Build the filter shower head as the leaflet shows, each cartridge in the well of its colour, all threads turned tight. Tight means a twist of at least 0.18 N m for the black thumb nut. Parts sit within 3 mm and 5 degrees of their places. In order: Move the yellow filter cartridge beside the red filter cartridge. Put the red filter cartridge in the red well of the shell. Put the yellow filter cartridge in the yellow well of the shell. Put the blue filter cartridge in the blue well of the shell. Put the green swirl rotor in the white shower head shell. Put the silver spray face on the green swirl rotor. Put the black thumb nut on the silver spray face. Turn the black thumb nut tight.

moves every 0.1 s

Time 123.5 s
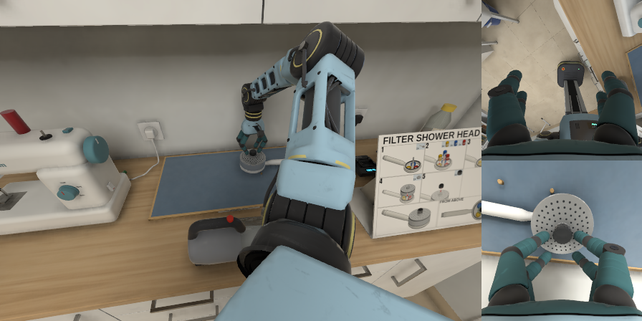C539 R508609403500600500408500460034t518475631i519525631m481525631r481476631e536518340 L377524246500600500543500590112t519566631i519434631m481434631r481566631e424505197 E436540

R492499490500427500500
R493499489500427500500
R496499487500427500500
R498499487501426500500
R501499487500427500500
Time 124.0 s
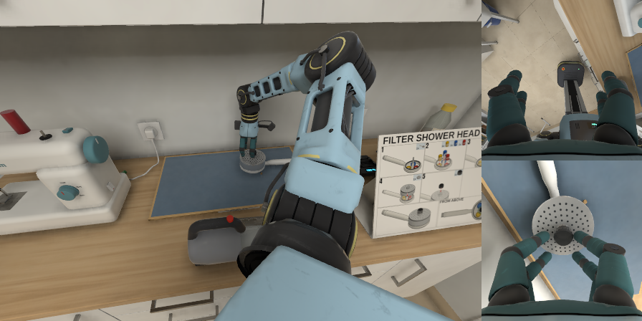C539 R506609399501600500494500400034t518475631i519525631m481525631r481476631e543521340 L377524246500600500543500590112t519566631i519434631m481434631r481566631e424505197 E436540

R503499487500427500500
R506499488500427500500
R508499489500426500500
R510499492500426500500
R511499494500427500500
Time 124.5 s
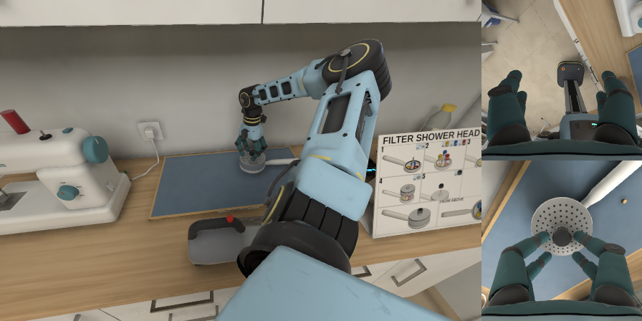C539 R507609395500600500580500440034t518475631i519525631m481525631r481476631e550524338 L377524246500600500543500590112t519566631i519434631m481434631r481566631e424505197 E436540

R512499496500427500500
R512499498500427500500
R512499501500426500500
R511499504500428500500
R508499503500446500500
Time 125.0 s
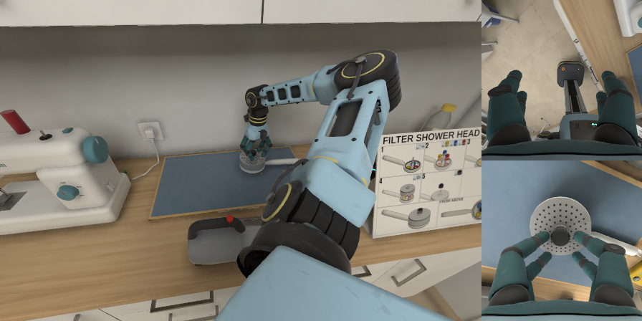C539 R513609394500600500584500554034t518475631i519525631m481525631r481476631e555527336 L377524246500600500543500590112t519566631i519434631m481434631r481566631e424505197 E436540

R504499501500470500500
hold
R501499499
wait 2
R501499498
R500499497t500504500i500497500m500497500r500503500
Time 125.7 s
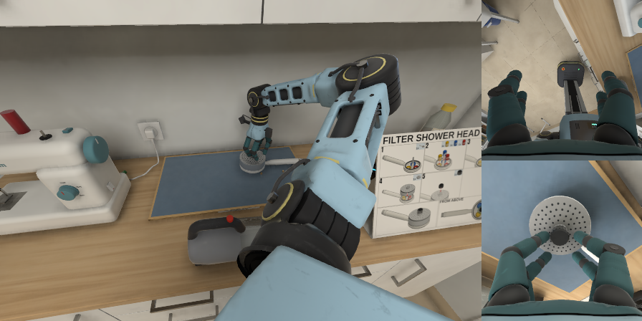C539 R514609395500600500568500574034t518475631i519525631m481525631r481476631e556528336 L377524246500600500543500590112t519566631i519434631m481434631r481566631e424505197 E436540

Rt500507500i500494500m500494500r500506500
Rt500507498i500490498m500490498r500510498
Rt500501500i500496500m500495500r500505500
Ri500501500m500496500r500504500
Rm500497501r500503501
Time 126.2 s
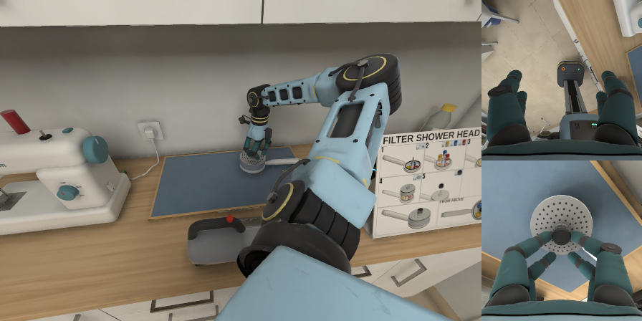C539 R514609395500600500568500574026t518479631i519521631m481517631r481484631e556528336 L377524246500600500543500590112t519566631i519434631m481434631r481566631e424505197 E436540

Rt500502500i500499500m500499500r500501500
Rt500510497i500486496m500489496r500512496
Rt500517494i500475491m500479490r500521490
Rt500520492i500471487m500475487r500525487
R501499498500501500500m500482490r500518490
R498500497500520500500t500520492i500472487m500484491r500516491
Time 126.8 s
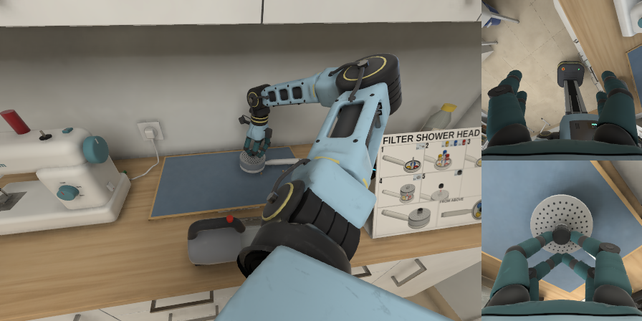C539 R514609395500600500568500574020t518482631i519518630m481506627r481495627e556528336 L377524246500600500543500590112t519566631i519434631m481434631r481566631e424505197 E436540

R495501495500544500500t500518493i500473488m500485492r500515492
R491502494500564500500t500512496i500481493m500493497r500507497
R489503495500572500500
R489503498500574500500t500515495i500478491m500490495r500510495
R489503500500575500500t500516494i500475489m500487493r500513493
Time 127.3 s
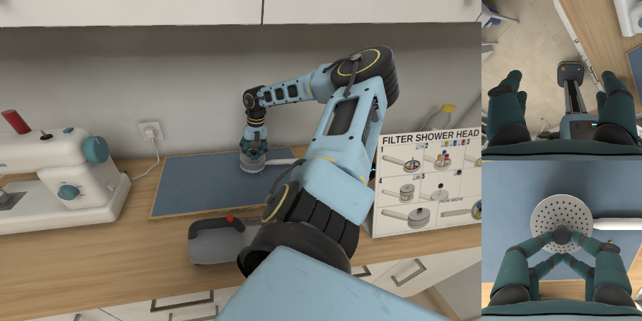C539 R510610394500600500600500498020t518482631i519519631m481506627r481494627e553525337 L377524246500600500543500590112t519566631i519434631m481434631r481566631e424505198 E436540

R490503503500575500500t500518492i500472487m500484491r500516491
R491503505499575500500t501519492i500471486m500483490r500517490
R493502507499574500500
R496502509499574501500m500484491
R499503510500575500500
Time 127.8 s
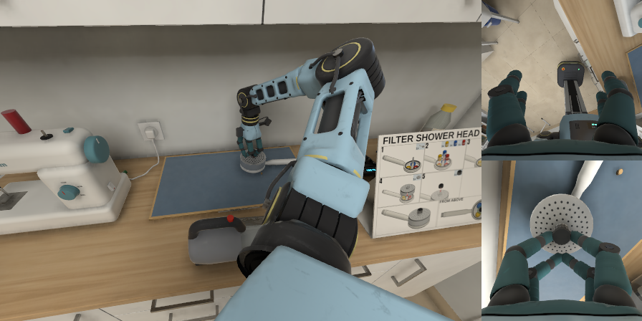C539 R506610396501600500543500410020t519482630i519518630m481506627r481495627e547523340 L377524246500600500543500590112t519566631i519434631m481434631r481566631e425505198 E436540

R501503510500575500500
R503503510500575500500
R505502510500574501500
R507502509500574501500
R509502507500575500500
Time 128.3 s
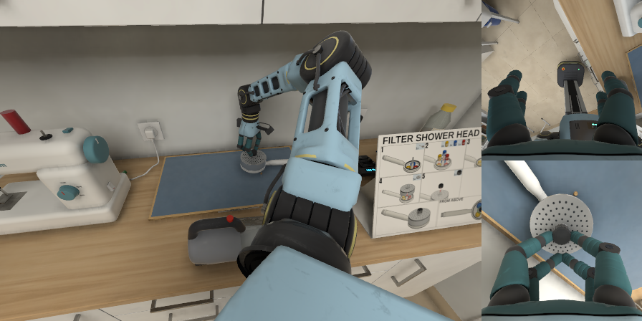C539 R507610401500600500438500421020t519482630i519518630m481506627r481495627e540521341 L377524246500600500543500590112t519566631i519434631m481434631r481566631e424505197 E436540

R511503504500575500500
R512502502500575500500
R512502499500574500500
R512502497500575500500
R512502495501575500500
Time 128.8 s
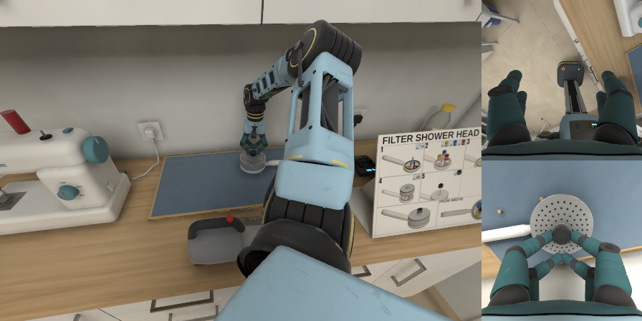C539 R511610403500600499400500510020t519482630i519518630m481506627r481495627e533516340 L377524246500600500543500590112t519566631i519434631m481434631r481566631e424505197 E436540

R511502493501575500500
R509502491500574500500
R508503490500573500500t500516494i500475489m500486492r500514492e468489495
R505502492500555499500t500507498i500489496m500494497r500506497e468492496
R503502495500531499500t500499500i500501500m500501500r500499500e476496498
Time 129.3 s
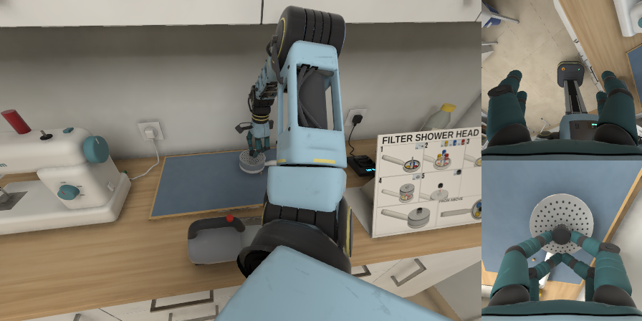C539 R515610400499600500470500596020t519482630i519518630m481506627r481495627e522511338 L377523246500600500543500590112t519566631i519434631m481434631r481566631e424505198 E436540

Rt500497500i500503500m500503500r500497500
Rt500496500i500505500m500504500r500496500
Rt500494500i500507500m500512502r500487502
Rt500493500i500505500m500514503r500486503
Rt500496500i500502500m500513503r500487503
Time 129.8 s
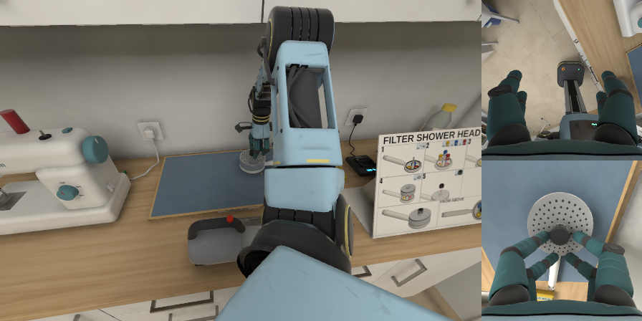C539 R515611399500600500480500598034t519474631i519525630m481515629r481485629e520510337 L377523246500600500543500590112t519566631i519434631m481434631r481566631e424505197 E436540

R500498498501498500500t500501500m500509502r500491502
R499498501500481500500
R498498505500457500500i500500501
R495498508500438500500r500498500
R493497508501430501500
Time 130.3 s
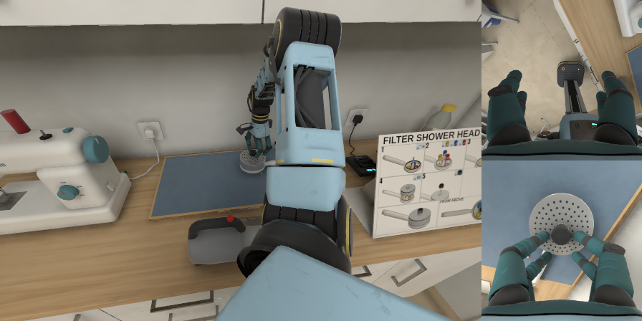C539 R514610401500600500443500582034t519475631i519525631m481524631r481476631e524512338 L377523246500600500543500590112t519566631i519434631m481434631r481566631e425505197 E436540

R491497506500429500500m500501500
R490496503500428500500
R489497501500428500500
R489498499501428501500
R489499496501429501500
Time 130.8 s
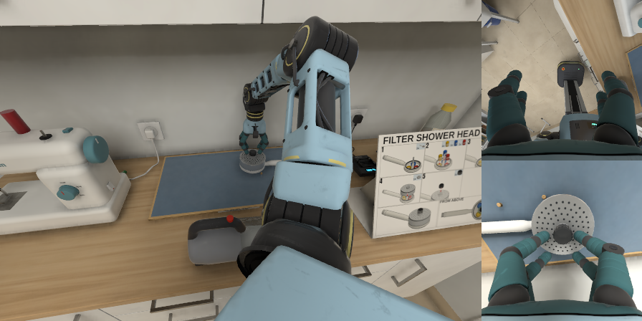C539 R510609403500600499400500500034t519475631i519525631m481525631r481475631e532516340 L377523246500600500543500590112t519566631i519434631m481434631r481566631e424505197 E436540

R490499494500429500500
R491499491500428500500
R493499490500428500500
R495499488500428500500
R497499488501428500500
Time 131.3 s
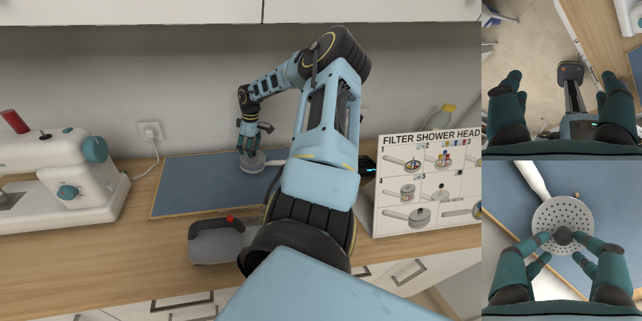C539 R506609400500600500462500407034t519475631i519525631m481525631r481475631e540520340 L377523246500600500543500590112t519566631i519434631m481434631r481566631e424505197 E436540

R500499487500428500500
R502499488500428501500
R504499488500429500500
R506499489500429500500
R508499490500428500500
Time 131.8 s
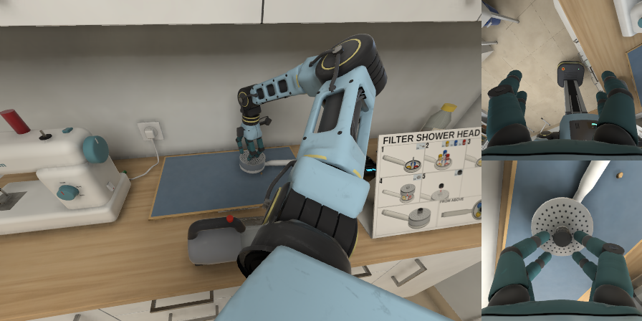C539 R507609395500600500564500423034t519475631i519525631m481525631r481475631e547522338 L377523246500600500543500590112t519566631i519434631m481434631r481566631e424505197 E436540

R510499492500428500500
R511499494500428500500
R512499497500428500500
R512499500500428500500
R512499502500428500500
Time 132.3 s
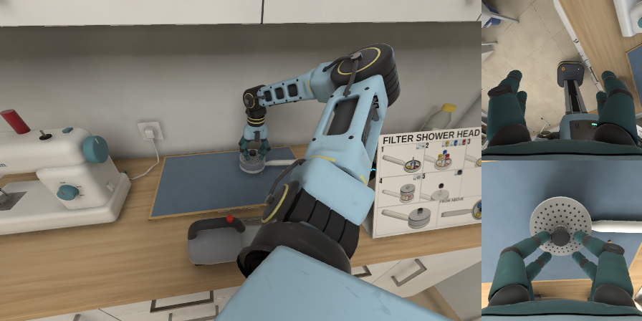C539 R511609393500600500600500509034t519475631i519525631m481525631r481475631e554525336 L377523246500600500543500590112t519566631i519434631m481434631r481566631e424505197 E436540

R511499504500428500500
R509499506500430500500
R506500505500447500500
hold
R501499500500490500500
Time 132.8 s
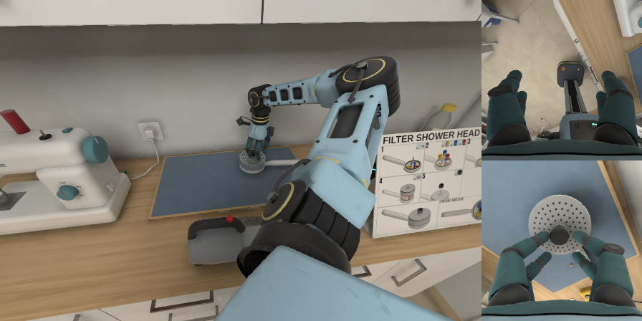C539 R514610396500600500547500588034t519475631i519525631m481525631r481475631e556529336 L377523246500600500543500590112t519566631i519434631m481434631r481566631e424505197 E436540

hold
hold
R500499497501500500500
R500499496t500504500i500494499m500496500r500504500
hold
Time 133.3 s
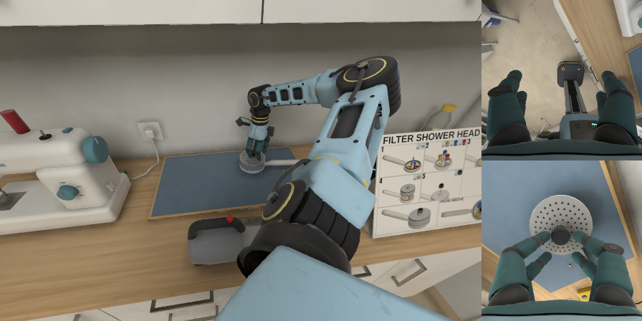C539 R514609396500600500545500589032t519476631i519525631m481524631r481476631e556529336 L377523246500600500543500590112t519566631i519434631m481434631r481566631e424505197 E436540

Rt500504500m500496500r500504500
Rt500504500i500495500m500496500r500504500
Rt500504500m500496500r500504500
Rt500499500i500501500m500496500r500504500
Rm500496500r500504500
Rm500496500r500504500
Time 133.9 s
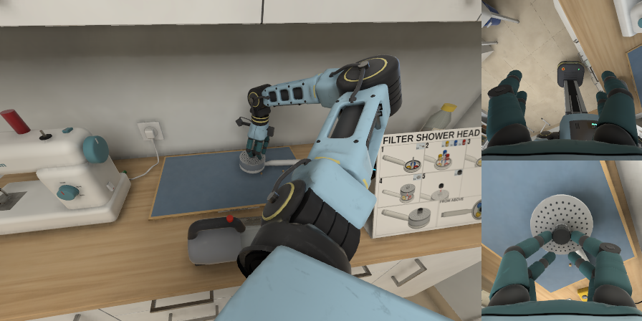C539 R514609395500600500546500589025t519479631i519521631m481517631r481483631e557529336 L377523246500600500543500590112t519566631i519434631m481434631r481566631e424505197 E436540

Rm500496500r500504500
Rm500496500r500504500
Rm500496500r500504500
Rm500496500r500504500
Rm500501500r500499500
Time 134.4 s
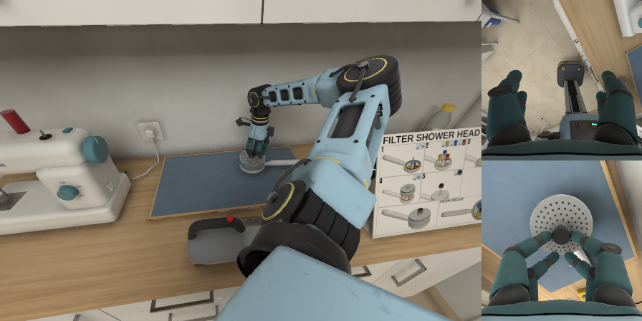C539 R514609395500600500546500589026t519478631i519521631m481511631r481489631e557529336 L377523246500600500543500590112t519566631i519434631m481434631r481566631e424505197 E436540

Rt500510497i500485495m500487494r500513494
Rt500504500i500496500m500496500r500504500
Rt500499501i500501501m500497501r500503501
hold
Rm500498501r500502501
Rt500504499i500495499m500497499r500504499
Rt500514495i500479492m500482490r500518490
Rt500524490i500466483m500470480r500530480
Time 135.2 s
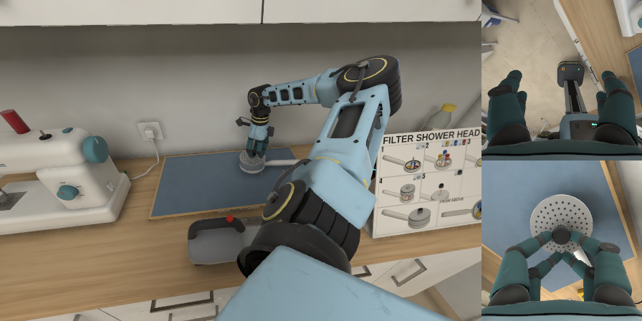C539 R514609395500600500546500589021t519481631i519518631m481506630r481495630e557529336 L377523246500600500543500590112t519566631i519434631m481434631r481566631e424505197 E436540

Rt500526487i500462477m500466474r500533474
R500499498500504500500m500467476r500532476
R498500496500524500500
R495501493500548500500
R492502492500566500500
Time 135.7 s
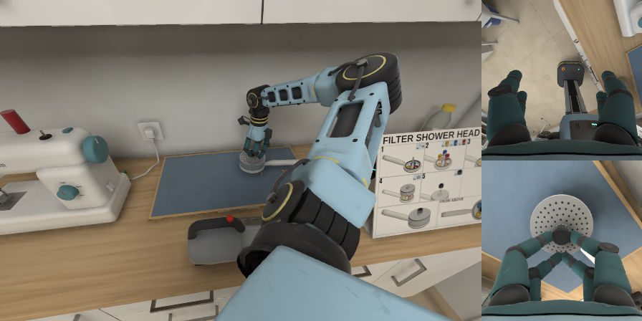C539 R513610394501600500573499569019t519482630i519518631m481505630r481495630e556528336 L377523246500600500543500590112t519566631i519434631m481434631r481566631e424505197 E436540

R490503492500572501500
R489503495500574500500
R489503498500574500500
R489503501500574500500
R490502503500574501500
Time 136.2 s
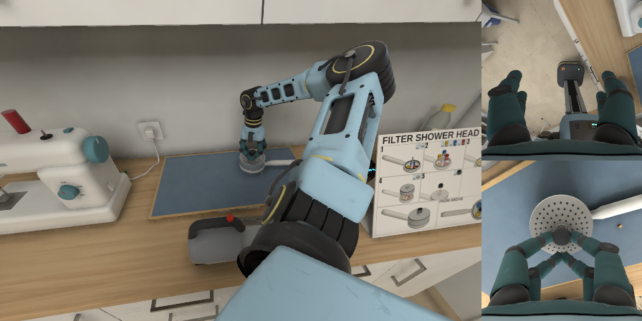C539 R508610394501600501594499467019t519482630i519518631m481505630r481495630e551524338 L377524246500600500543500590112t519566631i519434631m481434631r481566631e424505198 E436540

R491502505500574501500
R493502507499574501500
R495503509499574500500
R497502510499574501500
R500502510500574500500
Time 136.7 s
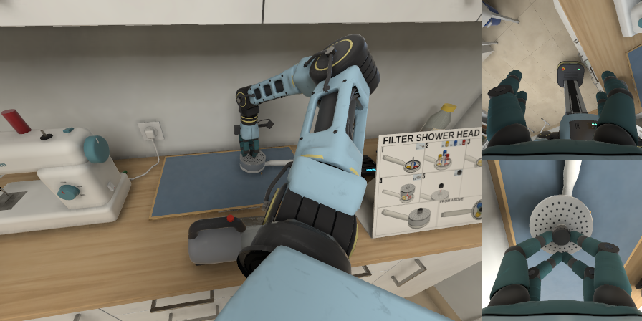C539 R505610397501600499513499401019t519482630i519517631m481505630r481495630e545522340 L377524246500600500543500590112t519566631i519434631m481434631r481566631e425505198 E436540

R503502510500574501500
R505503510500574500500
R508502509500574500500
R510502507500574500500
R511502505500573500500
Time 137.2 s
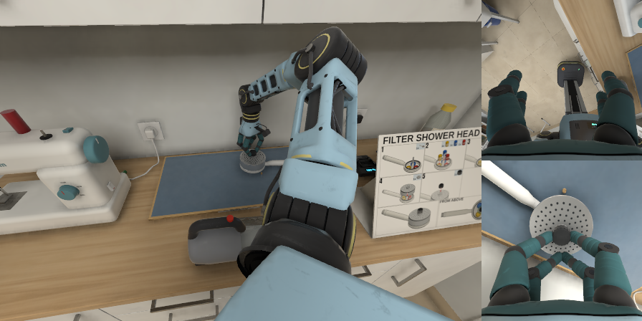C539 R507610402500600499417500444019t519482630i519517631m481505630r481495630e538520341 L377523246500600500543500590112t519566631i519434631m481434631r481566631e425505197 E436540

R512503503500570500500
R512502500501564500500
R509502499501548500500
R506502499501529500500
R503502499500513500500
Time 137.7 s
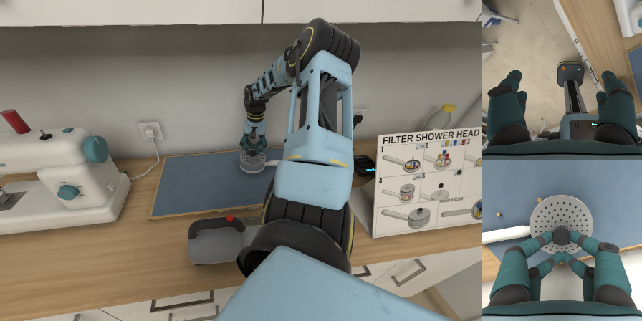C539 R511610403499600500401499515019t519482630i519517631m481505630r481495630e533516340 L377523246500600500543500590112t519566631i519434631m481434631r481566631e424505198 E436540

hold
hold
hold
R502504498501507499500
R503506498501513499500
R504506498501518499500
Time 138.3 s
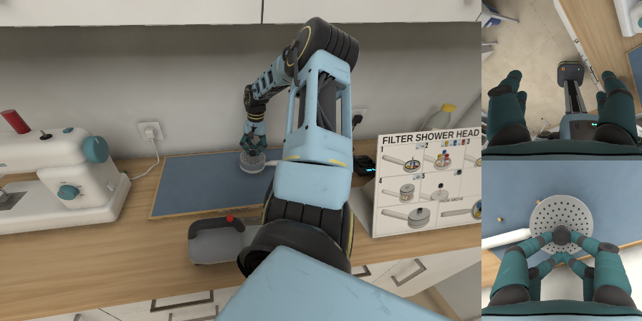C539 R511610403500600500403500523019t519482630i519517631m481505630r481495630e531516340 L377523246500600500543500590112t519566631i519434631m481434631r481566631e424505198 E436540

R504506498500519500500
R504506497500520500500
R504506497500520500500
R504506497500520499500
R504505497500519499500t500524489
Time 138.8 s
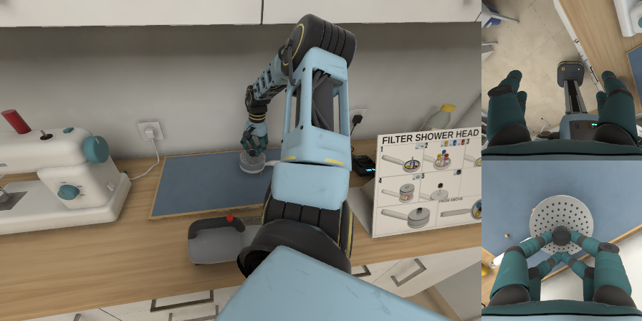C539 R512610402500600500413500550019t518482630i519517630m481505630r481495630e529515340 L377524246500600500543500590112t519566631i519434631m481434631r481566631e424505198 E436540

R503505498500514499500
hold
hold
hold
R501502499501498500500
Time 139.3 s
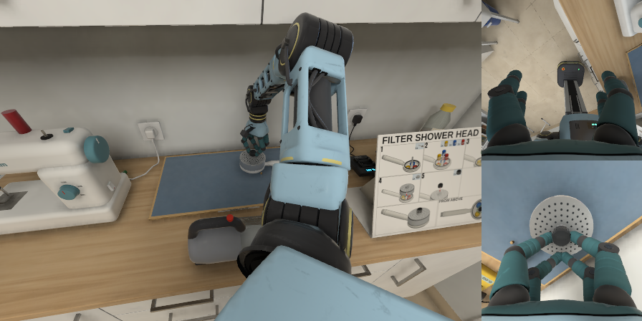C539 R513610402500600500420500560019t517482630i519517630m481505630r481495630e528514340 L377524246500600500543500590112t519566631i519434631m481434631r481566631e424505198 E436540

R501499499501495500500t501518493i499471485m500474483r500526483
Rt500506498i500489496m500491495r500509495
R501500499500497499500t500499500i500501500m500501500r500499500
R501500499t500497500i500503500m500503500r500497500
Rt500495500i500505500m500505500r500495500
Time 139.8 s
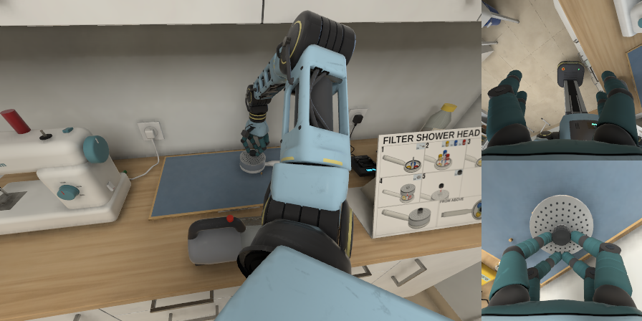C539 R513610402500600500417500556023t517480630i519520631m481507630r481493630e529513339 L377523246500600500543500590112t519566631i519434631m481434631r481566631e425505198 E436540

Rt501491500i500508500m500516500r500484500
Rt501492501i500508500m500516501r500484501
Rt501498501i500503500r500486501
R501496498t500498501i500504501m500512501r500488501
R501486498t500495500i500506500m500512500r500488500
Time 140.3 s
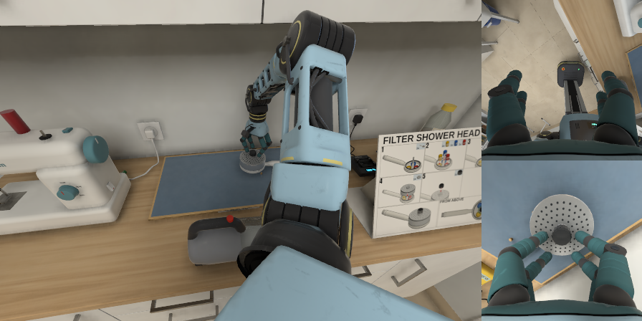C539 R513610401500600500417500556039t518472631i519528631m481525631r481475631e529513339 L377523246500600500543500590112t519566631i519434631m481434631r481566631e424505197 E436540

R501476497r500491500
R503476488
R507484476
R511493460e512477476
R514497448e519476470
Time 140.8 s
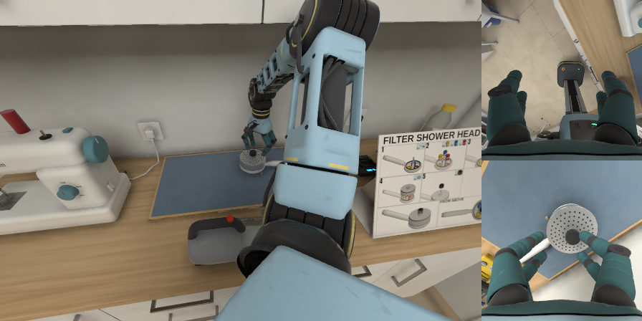C539 R515603395500600501417500556049t518467631i519533631m481533631r481468631e531506332 L377523246500600500543500590112t519566631i519434631m481434631r481566631e425505197 E436540

R515498443e526478466
R515498444e534485467
R512499455e537494473
R509499467e535501481
R505500482e523504490
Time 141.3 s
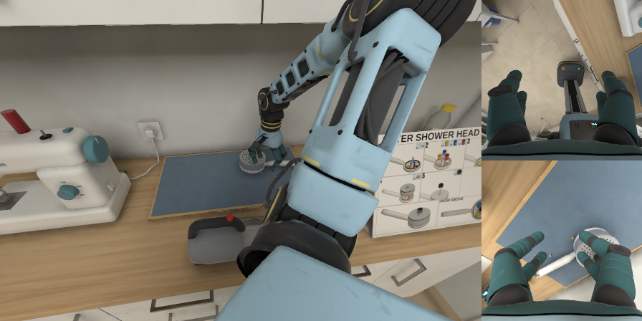C539 R520602374500600501417500556050t518467631i519533631m481533631r481467631e544500319 L377523246500600500543500590112t519566631i519434631m481434631r481566631e424505198 E436540

hold
R501500497
R500499498500500500500
hold
hold
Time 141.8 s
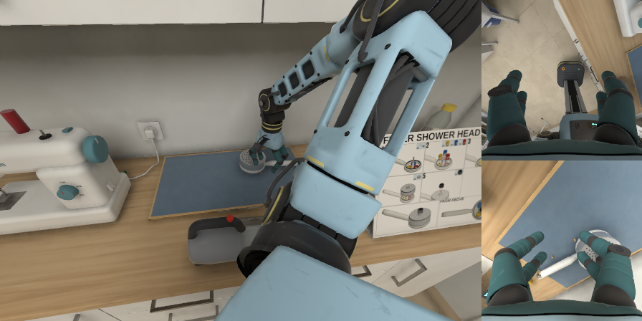C539 R521602372500600500417500556050t518467631i519533631m481533631r481467631e547500318 L377523246500600500543500590112t519566631i519434631m481434631r481566631e424505198 E436540

hold
hold
R505490492t500494500i500506500m500506500r500494500e522506491
R510481483e546517479
R516469473r500494500e571536467
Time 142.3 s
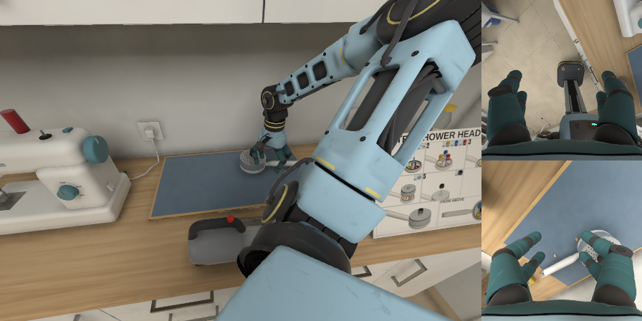C539 R523599369500600500417500556059t518462631i519537631m481537631r481463631e554502314 L377524246500600500543500590112t519566631i519434631m481434631r481566631e425505197 E436540

R520465469e578555464
R519467472e566562471
R515475478e546556481
R509485487e524536492
hold
